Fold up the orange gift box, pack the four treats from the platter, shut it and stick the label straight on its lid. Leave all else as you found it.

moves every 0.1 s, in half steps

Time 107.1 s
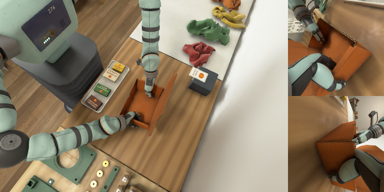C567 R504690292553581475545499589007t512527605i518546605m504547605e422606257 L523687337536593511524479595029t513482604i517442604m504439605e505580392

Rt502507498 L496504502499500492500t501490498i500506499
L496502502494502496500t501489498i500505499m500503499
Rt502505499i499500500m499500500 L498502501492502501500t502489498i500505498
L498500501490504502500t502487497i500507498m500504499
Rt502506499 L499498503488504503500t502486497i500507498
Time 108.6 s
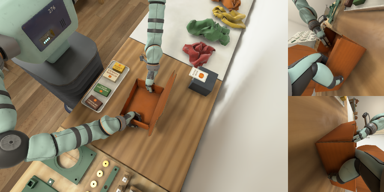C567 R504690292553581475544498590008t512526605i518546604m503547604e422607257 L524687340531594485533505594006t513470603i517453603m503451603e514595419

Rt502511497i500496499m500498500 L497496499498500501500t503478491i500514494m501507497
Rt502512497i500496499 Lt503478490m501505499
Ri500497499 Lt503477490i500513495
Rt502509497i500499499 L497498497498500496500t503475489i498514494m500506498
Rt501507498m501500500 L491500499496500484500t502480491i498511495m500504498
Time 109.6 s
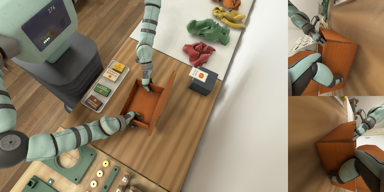C567 R504690292553581475544498590007t512527604i518545604m503547604e422607257 L523688340553582478535503594005t512470603i517453604m504452603e515606428

L497518499500498494500i500504498
Rm500499500 L497518499t504491498i500504499
L498518501504498498500i500503499
Rt502510497i499498499 L500522500
Rt502509497 L500522500504498498500t503490497m500500501
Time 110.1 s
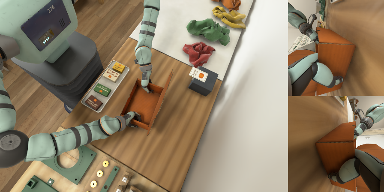C567 R504690292553581475544498590006t511527604i518545604m503546604e422607257 L523690340554581480533501594006t511471604i517454604m504452603e514608427

Rt502508498i500499500 L500522500505498496500
Rt502507498m501500500
L501516502
Ri500499499 L501506502498500496500
Ri500500499 L502500499
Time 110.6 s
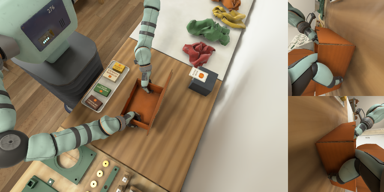C567 R504690292553581475544498590007t512526604i518545604m504547604e422607257 L523690340555582483532499595006t511471604i517454604m504452604e515607425

Rm499500500 L502500499
Rt502509498i500499500 L500500500
Rt502511497i499497499m500499500 Lt502489497i500505499m500501500
Rt502513496i499496498m500498499
R500498500500500500500t502512497i500496499 L500498500500500500500
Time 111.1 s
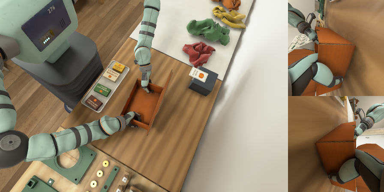C567 R504690291553581475545499589006t512527604i517545604m504546604e422607257 L523690340555581482532499595006t512471604i518454604m504452604e515607426

Ri500497499
hold
hold
Lt501490497
R498496501500500500500 L498496501500500500500
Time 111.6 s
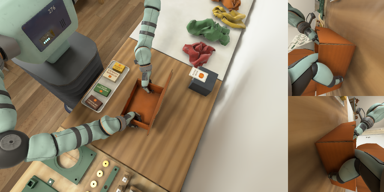C567 R504690291552582475545499589006t512528605i518545604m503547604e422606257 L523690340555582483532499595006t511471604i518454605m504452604e515607426

hold
L498498501t501488496i499507497m500503499
hold
hold
R499500503t501505498i500498499m500499499 L498498501t501494498i500503499m500501499
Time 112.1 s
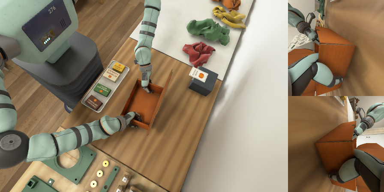C567 R504690291552582475545499589006t512528605i518545604m503547604e422605257 L523690340555582483531499595005t511471604i517454604m504452604e515606426

R499504503500498496500t501500500i500499500m500499500 L498502501499502498500t501500500i501500500m500499500
R499506503t500499500i500501500m500501500 Lt500501500i500499500
Rt500499500i500502500m500502500 L498502501499500498500t500501500i500498500m500498500
Rt500499500i500503500m500503500 L500502500t500502500i500497500m500497500
R498504501t500498500i500504500m500504500 Lt500502500i500497500m500496500
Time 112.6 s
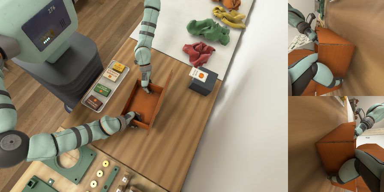C567 R504691292553581475544498590011t511524605i518548604m503549604e422607257 L523690340556581482532499595011t511474604i518451605m504450604e515607425

Rt501493500i500510501m500510501 Lt501508500i500490501m500491501
Rt502486499i500516501m500515501 Lt501513500i500485501m500486501
Rt502485499i500514501m500513501 Lt501517500i500481501m500484501
Rt501490499i500509500 Lt501518500i500481500m500483500
Rt500499500 Lt501517500i500482500m500482500
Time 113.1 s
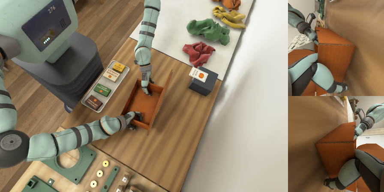C567 R504691292552582476544498590043t513510604i518564605m503565605e422606257 L523690340555581482532499595053t512494605i518428606m504429605e515607425

hold
Rt500503501
hold
hold
R498502501 L500498500
R496486502 L496484502
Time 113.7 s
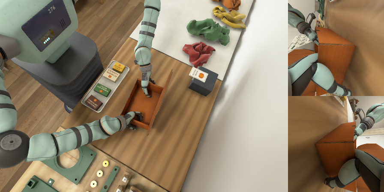C567 R504691292552582476544498590040t513513605i518565605m503565605e422606257 L523690340555581482532499595071t513503605i518419606m504419605e515607425

R491460504 L491460506
R485430506 L485432506
R480410508 L481412508
R476404503504504500500 L470410501502502504500
R475408491511516506500 L454424488505504511500
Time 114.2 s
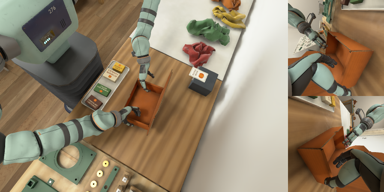C567 R500672293553581476545497589040t513513605i518565605m503565605e417590255 L518672340555582482533499595071t513503605i518419606m504419605e514591428

R473422476519526510500 L439448473508504519500
R473442466525534514500 L425474459511506526500
R475456459528540517500 L417490449512508530500e478448409
R475458459530540516500 L417496449514508529500e472454404
R473458459530540516500 L418498451514508529500e464456405
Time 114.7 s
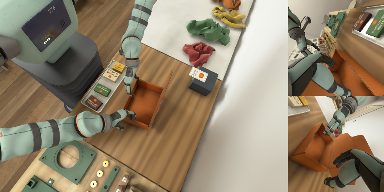C567 R492657283535592482573485567040t513513605i518565605m503565605e407573255 L498666329534593488538498592071t513503605i518419606m504419605e509576409

R473460459528540517500 L416496452512510530500
R475460460528540517500 L418496453510510530500
R474460463528540515500 L419498455512508530500
R478466468523534514500 L430498461511506526500
R483474474517524510500e493470516 L448496472508504519500
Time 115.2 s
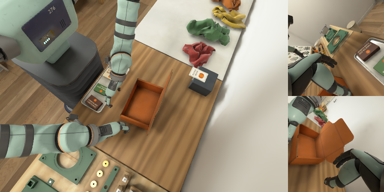C567 R485647273517598499594484532040t513513605i518565605m503565605e401559260 L475666316507600498546499589071t513502605i518419606m504419605e491564381

R490480485511518506500e488490503 L465498482505504513500
R496488495506510504500e496498500 L483498494
Re502502499
R500498504
hold
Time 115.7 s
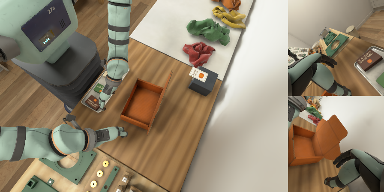C567 R483645270514599503596485523040t513513605i518565605m503565605e399558260 L471666314501600500547499588071t513502605i518419606m504419605e485563376

hold
hold
hold
hold
L498496505
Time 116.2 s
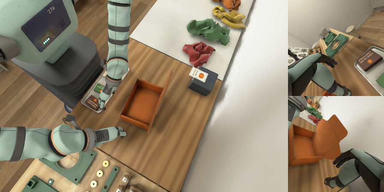C567 R483645270514599503596485523040t513513605i518565605m503565605e399558260 L471666313501600500547499588071t513502605i518419606m504419605e485563376

hold
hold
R499496503
hold
L485500506500502500500
L463506511499506503500
